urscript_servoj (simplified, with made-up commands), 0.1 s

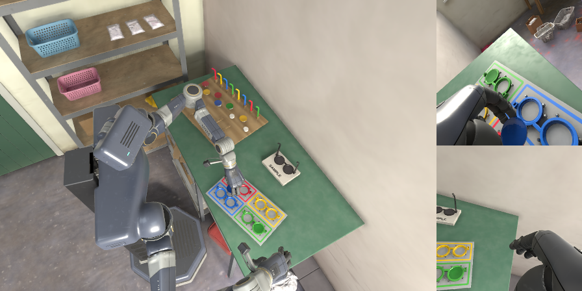R joints 89 85 -51 90 106 -89 9, 422 -396 308, 1 39 -92, 100 6 3, 96, tips 15 -12 123, 21 106 124, 4 106 125, -13 107 122, -28 104 102. L joints 30 86 -100 100 91 -45 -12, 420 -24 68, 0 1 -100, -19 98 1, 42, tips 15 -18 125, 24 -75 126, 6 -75 125, -10 -40 63, -21 -40 57. Torso joints 578. Base. Camera 214 -544 1274, 14 53 -83, 97 -26 0
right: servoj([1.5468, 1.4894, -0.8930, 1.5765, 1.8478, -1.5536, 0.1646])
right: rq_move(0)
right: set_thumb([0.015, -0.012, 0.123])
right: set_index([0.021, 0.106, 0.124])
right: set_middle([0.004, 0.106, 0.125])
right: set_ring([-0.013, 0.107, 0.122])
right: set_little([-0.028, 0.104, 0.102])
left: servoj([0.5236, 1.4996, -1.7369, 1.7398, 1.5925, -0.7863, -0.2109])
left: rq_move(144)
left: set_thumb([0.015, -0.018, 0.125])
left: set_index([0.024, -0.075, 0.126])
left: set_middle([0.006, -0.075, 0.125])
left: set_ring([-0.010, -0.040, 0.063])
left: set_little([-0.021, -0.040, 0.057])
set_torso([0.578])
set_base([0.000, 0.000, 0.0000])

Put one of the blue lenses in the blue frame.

right: servoj([1.5456, 1.4940, -0.8900, 1.5747, 1.8505, -1.5555, 0.1671])
left: servoj([0.4047, 1.4679, -1.7244, 1.6655, 1.6430, -0.8010, -0.3182])
left: rq_move(184)
left: set_thumb([0.015, -0.021, 0.125])
left: set_index([0.023, -0.073, 0.126])
left: set_middle([0.006, -0.073, 0.125])
left: set_little([-0.021, -0.040, 0.058])
set_torso([0.576])
set_base([0.000, 0.000, -0.0001])
